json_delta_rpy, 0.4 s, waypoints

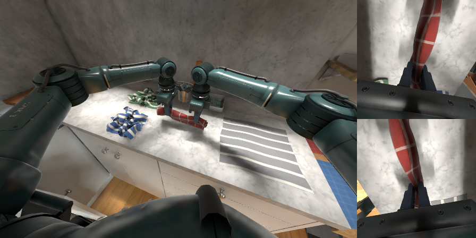R 521 20 998, 3 0 -100, 98 -18 3, 9. L 547 157 998, 3 1 -100, -99 17 -3, 19. Base. Head 12 42. Camera 111 17 1360, 73 15 -67, 21 -98 0

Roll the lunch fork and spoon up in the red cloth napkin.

{"right": {"position": {"x": 22.7, "y": -4.8, "z": -0.7}, "rotation": {"roll": -0.6, "pitch": -3.4, "yaw": -0.3}}, "left": {"position": {"x": 21.0, "y": -3.2, "z": -0.7}, "rotation": {"roll": -0.5, "pitch": -2.9, "yaw": -0.5}, "grip": 0.15}, "head": {"pan": 0.2, "tilt": 0.0}}
